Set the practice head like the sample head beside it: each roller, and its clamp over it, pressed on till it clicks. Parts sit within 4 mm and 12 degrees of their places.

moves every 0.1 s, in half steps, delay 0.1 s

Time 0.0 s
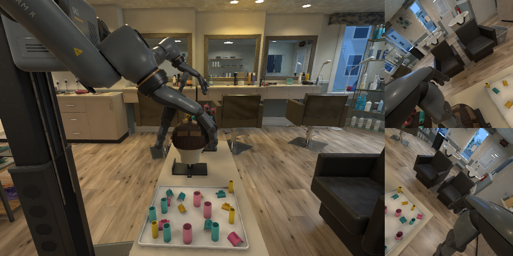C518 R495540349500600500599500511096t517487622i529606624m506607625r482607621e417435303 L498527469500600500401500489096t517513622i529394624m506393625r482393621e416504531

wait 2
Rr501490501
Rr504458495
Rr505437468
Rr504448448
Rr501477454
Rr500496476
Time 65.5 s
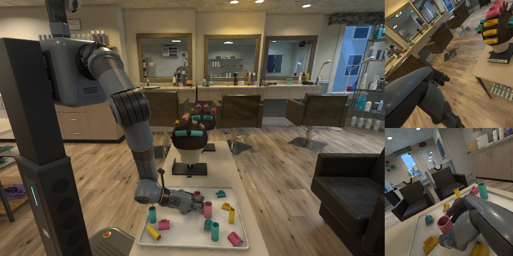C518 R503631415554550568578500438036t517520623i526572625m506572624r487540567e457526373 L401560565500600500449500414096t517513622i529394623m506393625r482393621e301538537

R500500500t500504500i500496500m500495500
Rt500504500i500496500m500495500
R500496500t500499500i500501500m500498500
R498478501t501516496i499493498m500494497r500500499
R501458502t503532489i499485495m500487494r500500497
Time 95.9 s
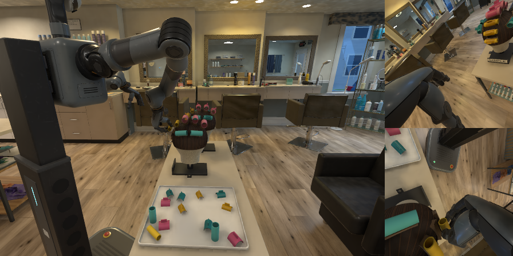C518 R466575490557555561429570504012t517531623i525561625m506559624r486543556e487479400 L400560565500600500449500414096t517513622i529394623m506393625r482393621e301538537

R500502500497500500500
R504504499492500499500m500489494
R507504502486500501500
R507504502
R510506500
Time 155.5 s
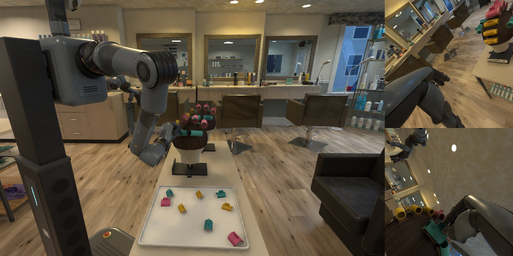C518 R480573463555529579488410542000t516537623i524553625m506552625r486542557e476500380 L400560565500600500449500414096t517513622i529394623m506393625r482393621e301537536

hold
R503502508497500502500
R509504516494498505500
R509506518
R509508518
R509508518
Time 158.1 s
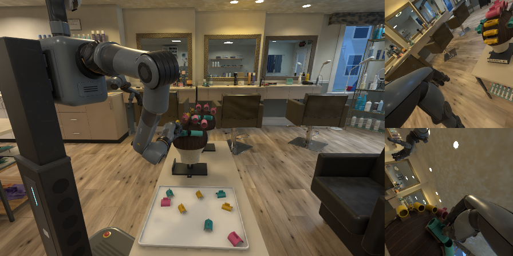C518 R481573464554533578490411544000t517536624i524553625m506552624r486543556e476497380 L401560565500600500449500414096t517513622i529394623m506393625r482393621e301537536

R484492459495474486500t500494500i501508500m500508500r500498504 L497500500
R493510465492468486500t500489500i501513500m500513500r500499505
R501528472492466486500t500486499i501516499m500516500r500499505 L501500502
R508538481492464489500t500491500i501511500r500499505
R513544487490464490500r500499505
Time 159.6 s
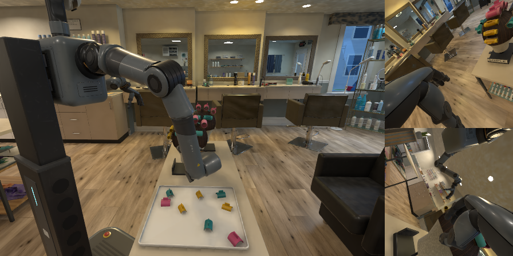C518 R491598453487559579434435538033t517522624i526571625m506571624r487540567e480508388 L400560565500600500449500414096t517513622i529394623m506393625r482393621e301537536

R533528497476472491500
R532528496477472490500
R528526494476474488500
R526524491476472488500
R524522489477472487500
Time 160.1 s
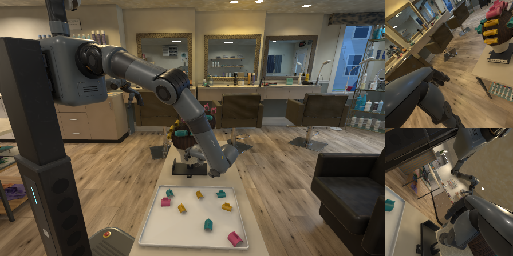C518 R501608450475579556418452531033t517522624i526571625m506571624r487540567e484514400 L401560565500600500449500414096t517513622i529394623m506393625r482393621e301537536

R522520489477472487500
R521520484479470486500
R517520482480470487500
R514518482480470487500
R512516483482468486500
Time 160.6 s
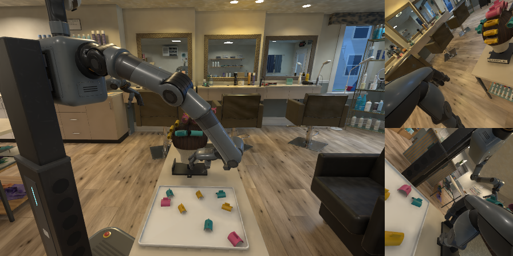C518 R506614445474591532406468514033t517522624i526571625m506571624r487540567e487517409 L401560565500600500449500414096t517513622i529394623m506393625r482393621e301537536

R511516482483468488500
R508516481483468488500
R505518481485466487500
R502518483486466488500
R501516484487468490500
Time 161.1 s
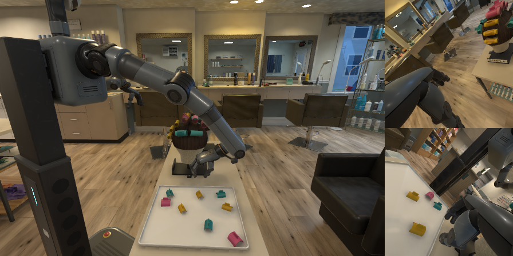C518 R509619439479597510403480488033t517522624i526571625m506571624r487540567e489516416 L401560565500600500449500414096t517513622i529394623m506393625r482393621e301537536

R501518484487468490500
R499524483488470491500
R497528482491474492500
R496518488
R500504497499496498500
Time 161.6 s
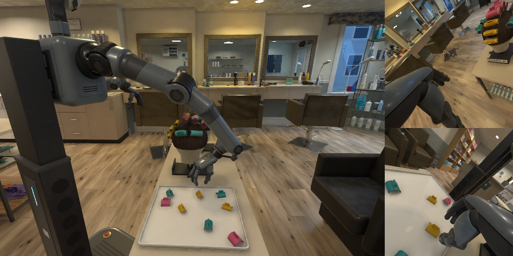C518 R509625435487599496408486465033t517522624i526571625m506571624r487540567e489517420 L400560565500600500449500414096t517513622i529394623m506393625r482393621e301537536

hold
hold
R495516494t500505500i500497500m500498500
R492532486t500507500i499494500m500495500
R492536486
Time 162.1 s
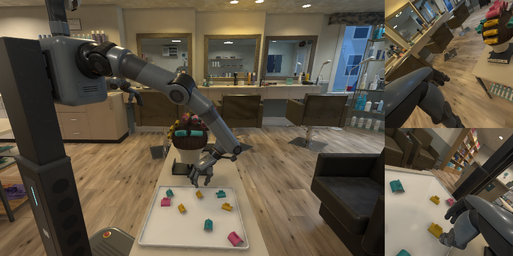C518 R508628433487599495408486463029t517524624i526570625m506570624r487540567e488520421 L400560565500600500449500414096t517513622i529394623m506393625r482393621e301537536

R496530488t500505500i499494500m500495500
R498520494t500505500i499494500m500495500
R499512498t500505500i499494500m500495500
Rt500506500i499494500m500495500
Rt500506499i499494499m500495500
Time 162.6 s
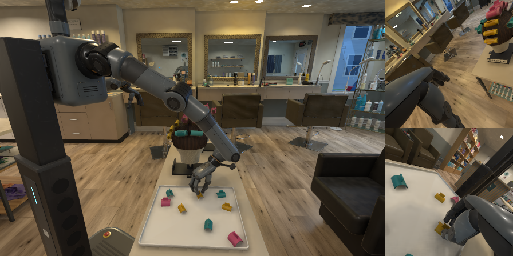C518 R508634431487599495408486463013t517532624i525561625m506562624r487540567e486525422 L401560565500600500449500414096t517513622i529394623m506393625r482393621e301537536

Rt500506499i499494499m500495500
Rt500505500i499494500m500495500
Rt499500500m500495500
Rt500503499i500499499m500499499
Rt501511496i500496497m500497498r500500498
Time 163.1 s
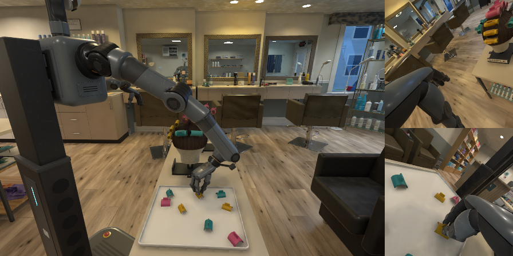C518 R508634431487599495408486463002t517536624i524554626m506555625r487540567e486525422 L400560565500600500449500414096t517513622i529394623m506393625r482393621e301537536

R499498498500502500500t503519493i499493496m500494496r500500497
R499480498t503519492i499491496m500492496
R497458500i499490496r500500497e521448481
R485438504496506501500t502517493i499489496r500500497
R469426509491510502500r500500497
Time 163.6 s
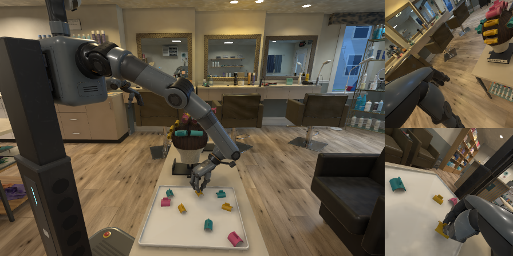C518 R507628431487599495408486465000t517540623i524555624m506555624r487540563e490515418 L401560565500600500449500414096t517513622i529394623m506393625r482393621e301537536

R454420515493510500500r500500497
R446416521492510499500
R439418526490510497500r500501497
R439422532492508493500
R441424538493506490500
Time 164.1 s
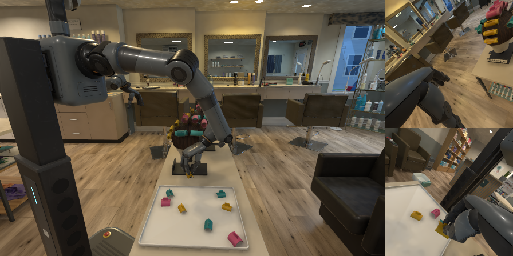C518 R495608435489599488405486474000t517540623i524554625m506555624r487540559e492497410 L400560565500600500449500414096t517513622i529394623m506393625r482393621e301537536

R440426543492506489500r500501499
R443430551493506485500
R446430554495506484500
R449432559497504482500r500501499
R453434564500504480500
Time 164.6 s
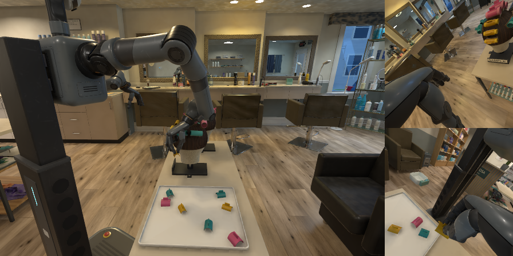C518 R478586449503598483402500480000t517540623i524554625m506555624r487542557e489481404 L400560565500600500449500414096t517513622i529394623m506393625r482393621e301537536

R457436568501506479500
R459440572503506478500
R465442577505506476500
R474444581507506477500
R483452583512506476500
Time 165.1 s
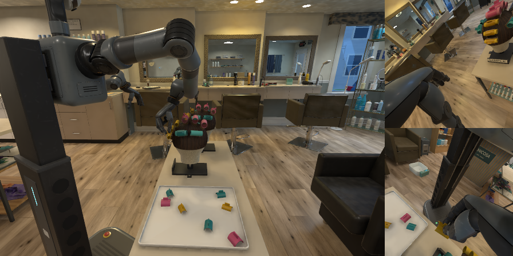C518 R467568469525596485404522485000t517540623i524554625m506555624r486543556e491479410 L400560565500600500449500414096t517513622i529394623m506393625r482393621e301537536

R494458585513506475500e514502547
R509466584516508475500e511498547
R521476577517506477500
R526498548512504486500
R527512522507502492500
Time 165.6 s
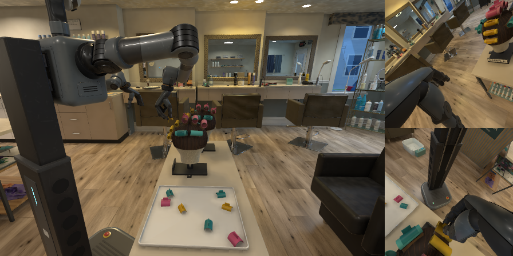C518 R469559492545589496411545495000t517540623i524554625m506555624r486543556e494479421 L400560565500600500449500414096t517513622i529394623m506393625r482393621e301537536

R519512505503500498500
hold
hold
R497500500
hold
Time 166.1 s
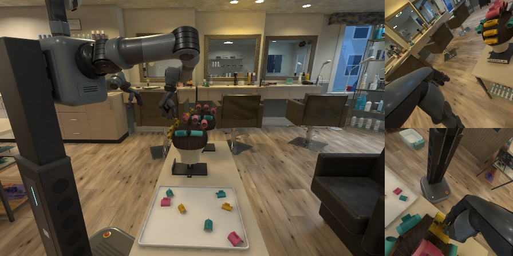C518 R472561493546589497411546497000t517540623i524554625m506555624r486543556e494480421 L401560565500600500449500414096t517513622i529394623m506393625r482393621e301537536

hold
R504508499508508497500
R507516500514514492500
R509516498509510496500
R509514498
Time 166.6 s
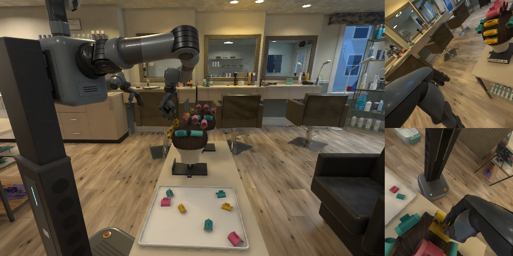C518 R473563493549587500413549505000t517540623i524554625m506555624r486543556e493480418 L401560565500600500449500414096t517513622i529394623m506393625r482393621e301537536

R514516499
R517518499499502498500t503516494i499488495m500493497
R519520495
R527524492
R527524492t502518493i499491496m500492496
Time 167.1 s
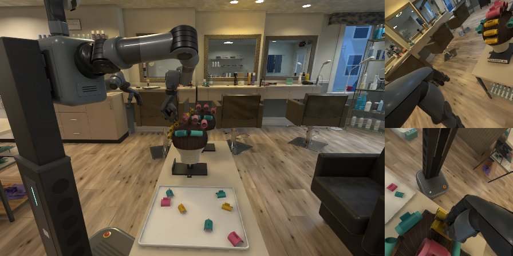C518 R475565493549587499413549507000t517539623i524554624m506555623r486543556e493480418 L400560565501600500449500414096t517513622i529394623m506393625r482393621e301537536

R525522493
R516514495 L513502500
R506506498
R499500498500500500500
R494496499 L504498499
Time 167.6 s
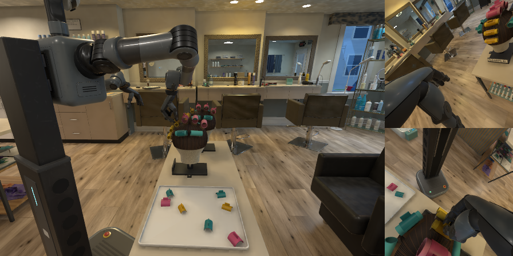C518 R475565493549587499413549506000t516540623i524554624m506555623r486543556e493480418 L400560565500600500449500414096t517513622i529394623m506393625r482393621e301537536

R494494499
R494496499 L496498498
R494496499
L497500500
Rt502513495i499493497m500494497
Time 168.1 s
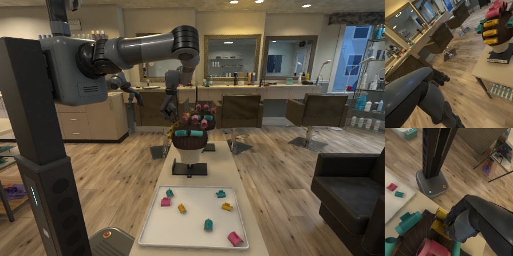C518 R475565493549587499413549507000t516540623i524554624m506555624r486543556e493480418 L401560565500600500448500414096t517513622i529394623m506393625r482393621e301537536

R496498501t501504499i500497499m500498499 L497500500
R494496499t500499500i500501500m500501500
R484480499t500499500
R475466497498500501500t500499500i500502500m500502500
R470468477492500506500t500499500i500503500m500503500
R475482454483502511500t500492500i501509500m500508500r500499504 L500500500
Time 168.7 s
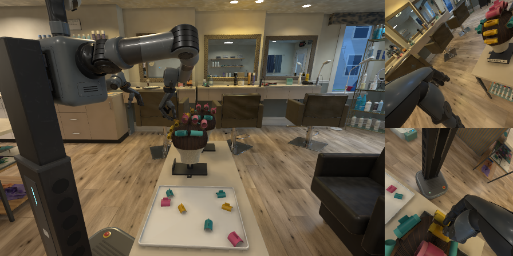C518 R471561493549587499413549506002t516538623i524556624m506557624r486543556e493479418 L400560565500600500449500414096t517513622i529394623m506393625r482393621e301537536

R487508430475502514500t500487500i501513500m500513500r500499505
R498532416475500517500t501487500i501512500m500511501r500499505
R504546414476498518500r500499505
R504552414478496517500r500499505
R507554417479494516500r500499504
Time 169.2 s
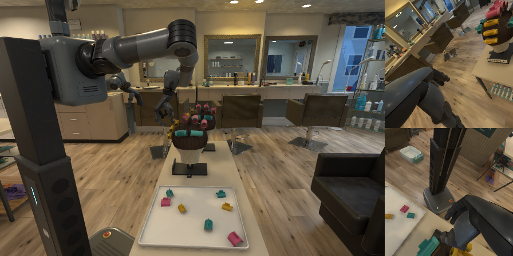C518 R468565473537591481407537498030t517524623i526570624m506570624r487541562e491478411 L400560565500600500449500414096t517513622i529394623m506393625r482393621e301537536

R508556418481490517500
R513560422483488518500r500500501
R517562424488488517500
R520564427491486517500
R524566429492484519500
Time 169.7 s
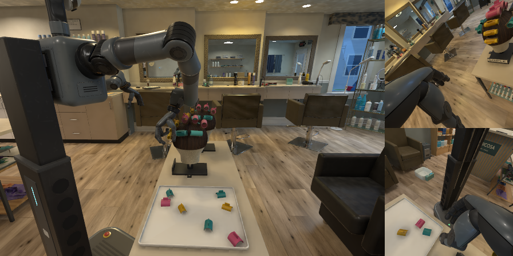C518 R471581451525592469403520484032t517523623i526571624m506571625r487540566e490481406 L400560565500600500449500414096t517513622i529394623m506393625r482393621e301537536

R528566431495484519500e504526505
R529568433496484518500e505526506
R533570435499484518500e504534509
R533570437500484520500e504538512
R534570439502486519500
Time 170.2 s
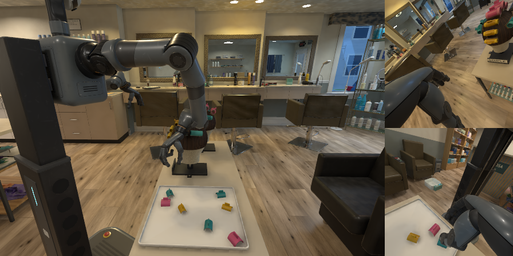C518 R480603430511594467406499467032t517522623i526571624m506571625r487540566e491491408 L400560565500600500449500414096t517513622i529394623m506393625r482393621e301537536

R535572440503490518500
R530572444505492516500
R527568449504494515500
R518554464502498509500
R509542476502500503500
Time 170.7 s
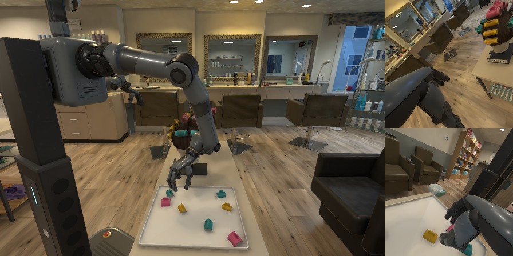C518 R488621416499595469410486460032t517522623i526571624m506571625r487540566e491503411 L401560565500600500449500414096t517513622i529394623m506393625r482393621e301537536

R503522488
hold
hold
hold
R501514494t500502500i500498500m500497500
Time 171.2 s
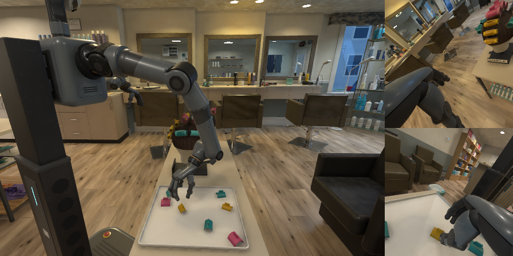C518 R489626412497595470410485460032t517522623i526571624m506571625r487540566e490508411 L400560565500600500449500414096t517513622i529394623m506393625r482393621e301537536

R499530488502498499500t500504500i500496500m500495500
R499534488m500495500
R500528490499500498500t500503500i500496500m500495500
R498518494t500503500i500496500m500495500
R499510498t500503500i500496500m500495500
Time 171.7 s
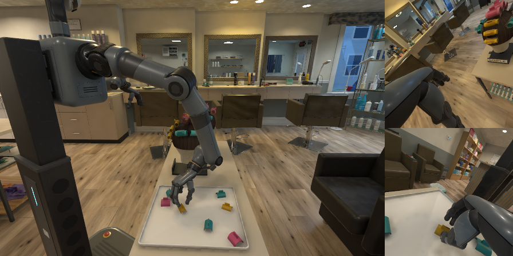C518 R489633410498595470410485459022t517526623i525566624m506564625r487540566e489514412 L401560565500600500449500414096t517513622i529394623m506393625r482393621e301537536

Rt500503500i500496500m500495500
Rt500503500i500496500m500495500
Rt500503500i500496500m500495500
Rt500504500i500496500m500495500
Ri500496500m500494500
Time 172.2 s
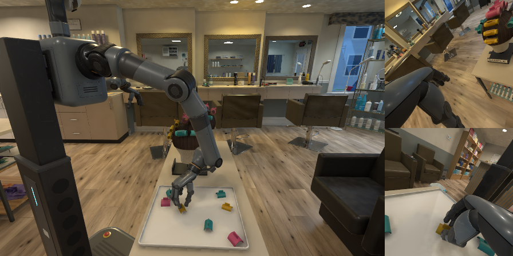C518 R489634410498595470410486459011t517531623i525560624m506557625r487540566e489514413 L401560565500600500449500414096t517513622i529394623m506393625r482393621e301537536

Rt500504500i500495500
Rt500504500i500495500
R500496500t499504500i500495500
R500480500t499500500i500498500m500499499
R498460504t501507498i500497499m500495498r500500499
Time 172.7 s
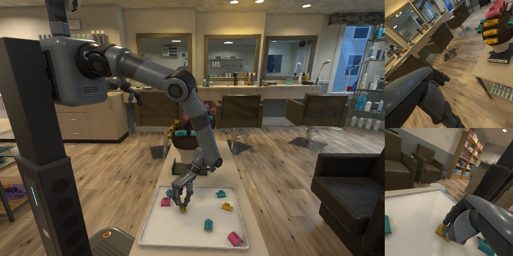C518 R489633410498595470410486459002t517535624i524554625m506552625r487540566e489512412 L401560565500600500449500414096t517513622i529394623m506393625r482393621e301537536

R495440516500508497500t502514495i500494497m500492496r500500497
R491426532500516493500t503519493i499492496m500490495
R486422548499518488500r500500497
R482424562499516486500t502518493i499491496r500500497
R477428568498514484500r500500497
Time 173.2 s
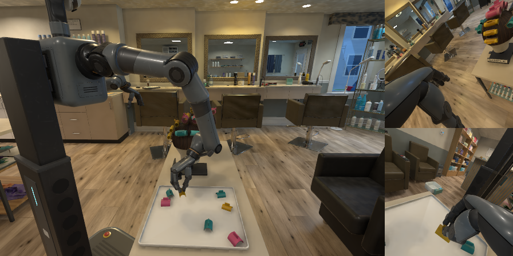C518 R487617416501596470406491468000t517537623i524554624m506550624r487540563e491499407 L401560565500600500449500414096t517513622i529394623m506393625r482393621e301537536

R472430569498514481500r500500497
R469432571499512478500
R466434571499512476500m500490495r500501497
R465436572499510476500
R462440572499508473500
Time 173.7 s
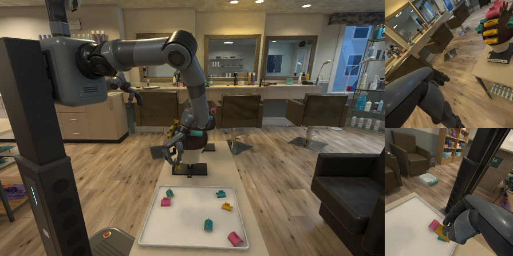C518 R478596438519593469403513480000t517537623i524554624m506550625r487541559e490484405 L400560565500600500449500414096t517513622i529394623m506393625r482393621e301537536

R460442573501508472500r500501499
R460444573503508470500
R458446577501508469500
R457452578503508468500e517510555
R456456581505508466500e517516572
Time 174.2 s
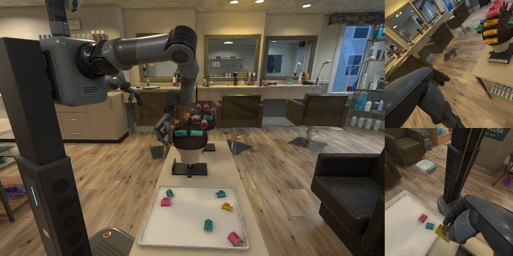C518 R467580458542585468409540487000t517537623i524554624m506550625r487542557e493484414 L400560565500600500449500414096t517513622i529394623m506393625r482393621e301537536

R457460586505508466500e517522588
R461468590505508466500e511526607
R468476593507506467500e503524613
R481488590509504468500e493526606 Le499502498
R493498583508504471500
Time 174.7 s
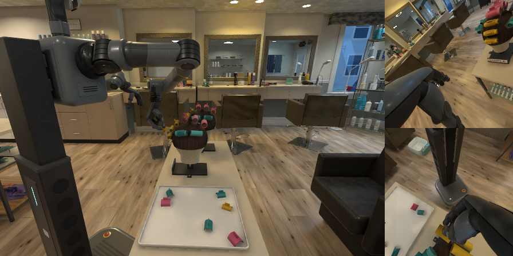C518 R458570483565569470426568496000t517537623i524554624m506550625r487542557e494490442 L400560565500600500449500414096t517513622i529394623m506393625r482393621e301537536

R509510558505504481500
R521516531503502490500
R520512513502500496500
hold
hold
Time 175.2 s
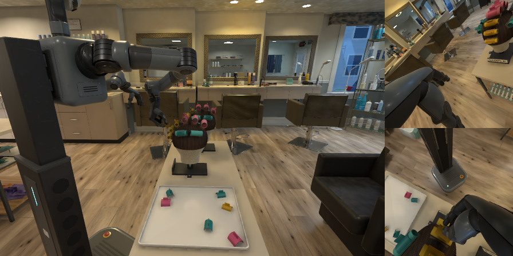C518 R461572494573561470436577500000t517537623i524554624m506550625r487542557e492493450 L401560565500600500449500414096t517513622i529394623m506393625r482393621e301537536

hold
R503506498494490505500
R509514496486484508500
R513514497489488506500
R514510499497496502500
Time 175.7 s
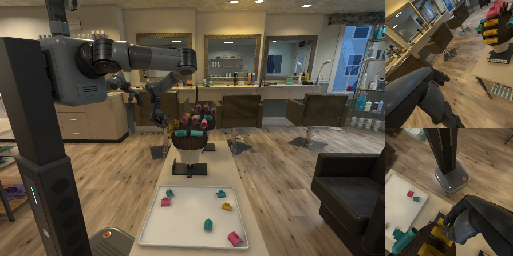C518 R462574494573562471434574492000t517537623i524554624m506550625r487542557e492494450 L400560565500600500449500414096t517513622i529394623m506393625r482393621e301537536

R517510499
R520510497
R525510496500502497500
R533514497
R535514496499502498500
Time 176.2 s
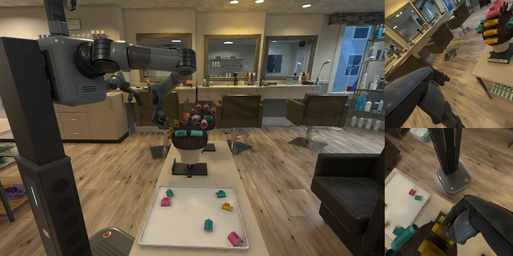C518 R464575494573562472433574490000t517537623i524554624m506550625r487542557e493494449 L399560565501600500449500414096t517513622i529394623m506393625r482393621e301537536

R532514496
R520510497 L513502500
R509504498500500500500
R500500497
R496498498
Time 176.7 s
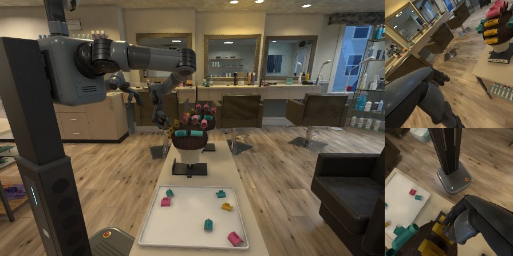C518 R464575494573563472433573490000t517537623i524554624m506550625r487542557e493494449 L400560565500600500449500414096t517513622i529394623m506393625r482393621e301537536

R494498499500500500500
R494498499 L496498498
hold
L497500500
R494498499t502522492i499489496m500489494r500501499
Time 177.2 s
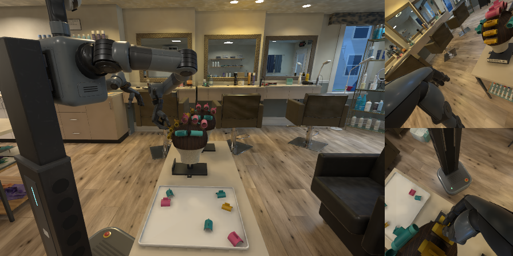C518 R464575494573563472433573490000t517537623i524554624m506550625r487542557e493494449 L401560565500600500448500414096t517513622i529394623m506393625r482393621e301537536

R492496499t504528487i499485494m500486491
R490494500t504530486m500486491
R490494500t504531486i499484493m500485491
R489494498
L497498500
hold
Rt503524490i499488495m500488493
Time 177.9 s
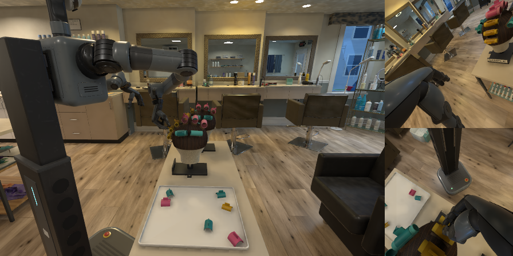C518 R464575494573562472433574490000t517537623i524553625m506549625r486543556e492494450 L401560565500600500449500414096t517513622i529394623m506393625r482393621e301537536

R493496500t501508498i500496499m500496498
R492496499t500499500i500501500m500501500
R474486499t500499500i500501500m500501500
R458472497500498503500t500499499i500502499m500502499
R461460482498496514500t500498500i500504500m500503500r500500501
R477456457496494528500t500493500i501509500m500512500r500499504
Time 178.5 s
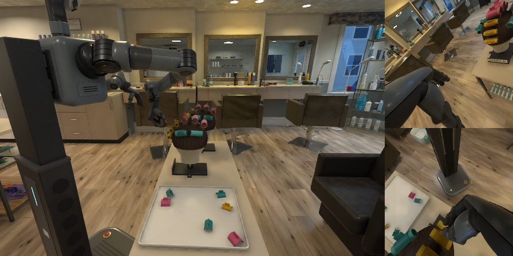C518 R457570492570566473430570488003t517535623i524556624m506552625r486543556e493493449 L400560565500600500449500414096t517513622i529394623m506393625r482393621e301537536

R503468432497492535500t500488500i501513500m500517500r500499505
R526482415498492537500t500488500i501513500m500516500r500499505 L504498495
R535498410501492537500t500493500r500499505
R536514415502492536500r500499505
R535528420504492535500r500499504
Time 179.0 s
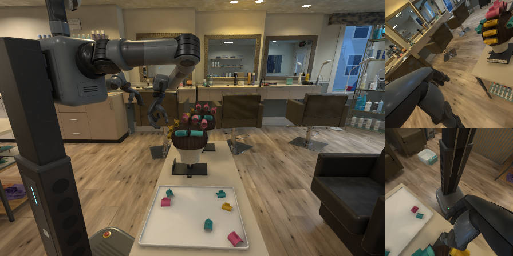C518 R461567473549584477413545482032t517522623i526570624m506570625r487541563e495485425 L401560564500600500449500414096t517513622i529394623m506393625r482393621e301537536

R535542423505492534500 L497500502
R533556427507490535500
R530566434510490536500 L500500500
R527576439513490533500
R519582445516488531500
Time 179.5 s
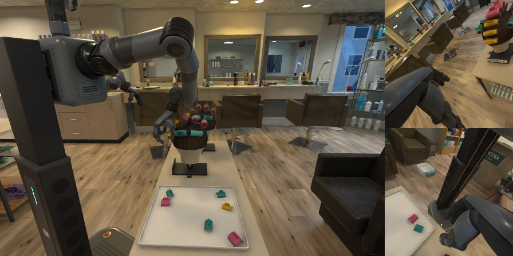C518 R470584452517598488404514475033t517522623i526571624m506571625r487541566e488479403 L400560565500600500449500414096t517513622i529394623m506393625r482393621e301537536

R514588452517488529500
R511588459517488529500
R511592462521486527500e508552511
R510592467524486525500e507554515
R509588473525486523500
